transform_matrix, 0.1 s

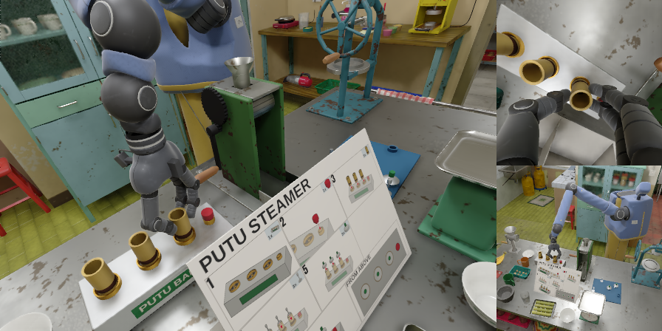R 206 -973 140, 0 -1 -100, 16 99 -1, 28, tips 0 -25 176, 15 25 177, -15 25 177. Base. Camera 470 -1295 529, -23 77 -59, 97 20 -11
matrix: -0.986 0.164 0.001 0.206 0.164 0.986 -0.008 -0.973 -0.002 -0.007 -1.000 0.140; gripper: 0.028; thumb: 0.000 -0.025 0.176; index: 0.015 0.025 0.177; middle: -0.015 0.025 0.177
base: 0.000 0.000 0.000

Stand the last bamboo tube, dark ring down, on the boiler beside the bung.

matrix: -0.986 0.164 0.002 0.206 0.164 0.986 -0.008 -0.973 -0.003 -0.008 -1.000 0.136; gripper: 0.013; thumb: 0.000 -0.018 0.173; index: 0.015 0.019 0.176; middle: -0.015 0.019 0.176
